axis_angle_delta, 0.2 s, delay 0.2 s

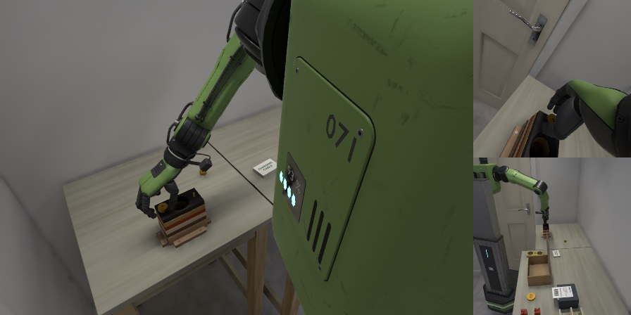R 282 -422 124, 4 -1 -100, 96 26 4, 29, tips 19 26 123, 24 70 125, 6 71 125, -10 40 66. Base. Camera 195 112 686, -16 -77 -62, -98 22 -2

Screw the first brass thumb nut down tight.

position: -0.1 -0.6 -0.1; rotation: -0.12 0.61 -0.79 0.7; gripper: 4.2; thumb: -1.3 -1.2 0.1; index: 0.0 0.0 0.0; middle: 0.0 0.0 0.0; ring: 0.0 0.0 0.0
base: 0.0 0.0 0.0
